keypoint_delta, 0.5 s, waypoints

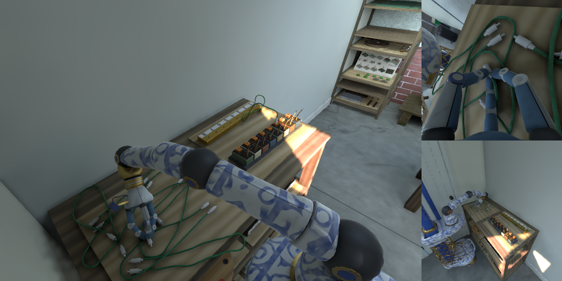R -220 667 370, 27 68 -68, -49 70 51, 6, tips 0 -15 146, 9 4 146, -8 2 146. Base. Camera 1537, -2 63 78, 100 3 0

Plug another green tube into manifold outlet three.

R500496500497504503503496497t500509496i488494492m513496493 B500500500
